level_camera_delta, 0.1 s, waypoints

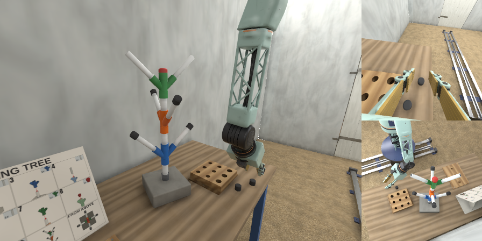R 355 441 716, 46 72 52, 74 1 -67, 52. Camera 534, 0 27 96, 100 -1 0

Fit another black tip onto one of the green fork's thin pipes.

R502516501500499498500
